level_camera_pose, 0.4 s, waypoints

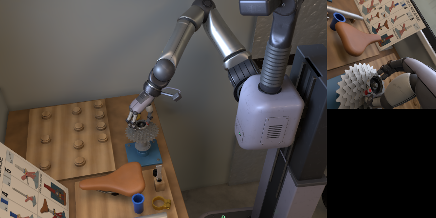R -80 889 951, -2 100 0, -84 -1 -54, 43, tips 13 12 105, 20 68 105, 5 67 105, -8 35 51. Base. Camera 1044, 0 65 76, 100 1 0
R480722488498600500416499446043t500500500i500500500m500500500r500500500 B500500500

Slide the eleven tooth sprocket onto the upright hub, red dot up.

R480722488498600500416499446051t500496500i500504500m500504500
